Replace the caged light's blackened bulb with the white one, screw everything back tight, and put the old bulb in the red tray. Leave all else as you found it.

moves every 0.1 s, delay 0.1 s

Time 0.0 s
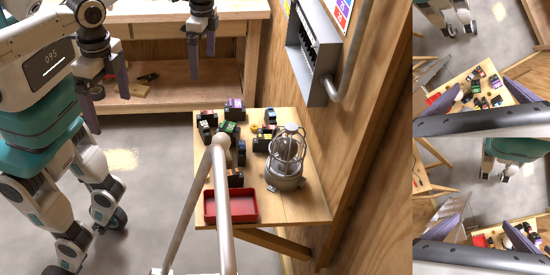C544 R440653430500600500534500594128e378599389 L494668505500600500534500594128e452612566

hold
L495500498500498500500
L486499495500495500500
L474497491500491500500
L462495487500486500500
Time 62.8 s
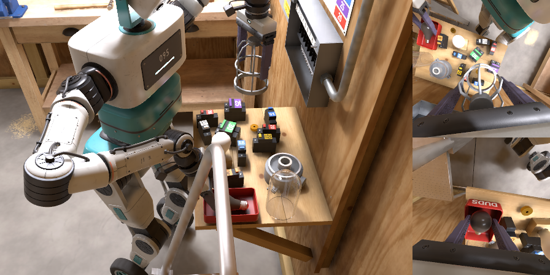C544 R509721414542591502495500600062e424637367 L532667501500600500449500586106e530602576

R490472505500497502500e490486502
R492466511499495506500
R496462522498491511500
R499461534498487515500
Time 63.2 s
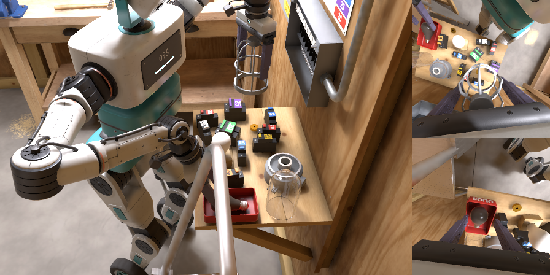C544 R505708417536593504489500599079e426629369 L532667501500600500449500586106e530602576

R502468545498486516500
R504478553497487514500e560467530
R505488557497489512500e561473537
R505495557497491510500e557482540
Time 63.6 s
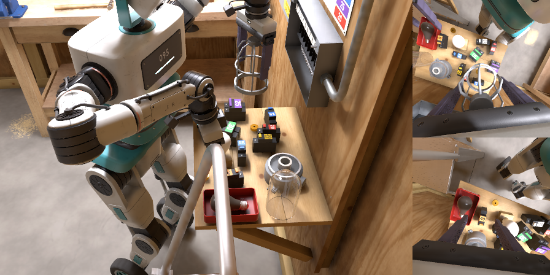C544 R506695438514599504469501595079e451614382 L532667501500600500449500586106e530602575

R504498552497492509500e550490540
R504499543498493507500e539494536
R503504529499495504500
R501509515500498502500
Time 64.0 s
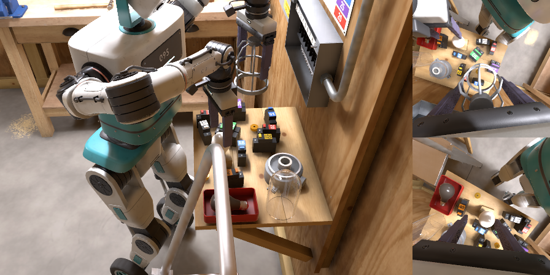C544 R508694459501600500459500591079e468611397 L532667501500600500449500586106e530602576

R501507505
hold
R500500500500499500500
hold
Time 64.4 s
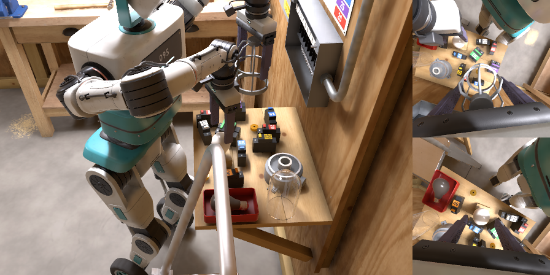C544 R508697461500600500458500591079e470612399 L532667501500600500449500586106e530602576

R500500500500500500500
R500501500
R500507500
R500514500
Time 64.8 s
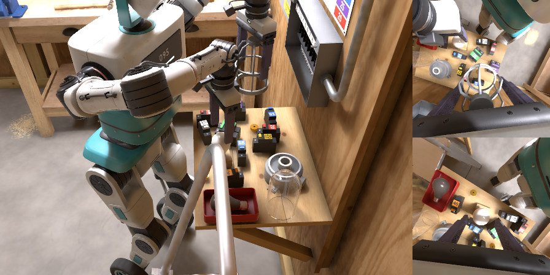C544 R508698461500600500457500591079e470613399 L532667501500600500449500586106e530602576

R500522499
R500526499
R500521500
R500514500e503503502
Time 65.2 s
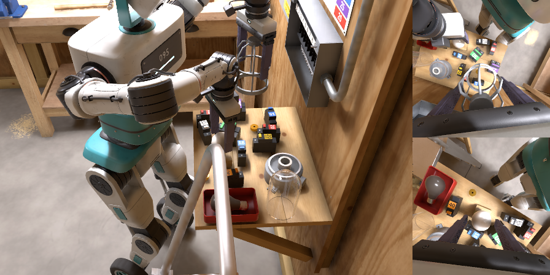C544 R508707461500600500458500591079e473617398 L532667501500600500449500586106e530602576

R499508500
R500504500
hold
hold
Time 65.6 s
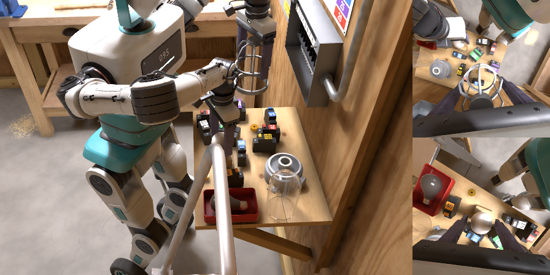C544 R508710461500600500457500591079e474618399 L532667501500600500449500586106e530602576

R500500500500500500468
hold
hold
hold
hold
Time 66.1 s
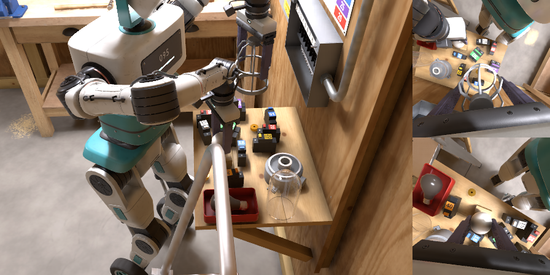C544 R508710461500600500457500591057e474618399 L532667501500600500449500586106e530602576

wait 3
R500491500
R500480500
R500468500
R501461500
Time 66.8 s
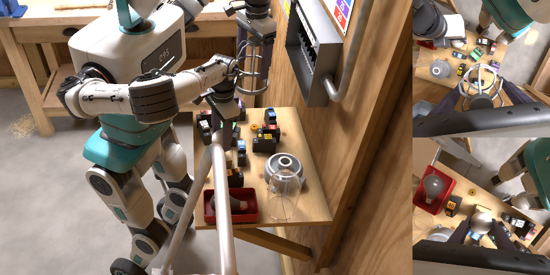C544 R508706461500600500457500590057e472616399 L532667501500600500449500586106e530602576

R506462498500499500500e491485501
R514468494500497500500e495490503
R528481489500493500500e504501504
R540493485500490500500e512510506
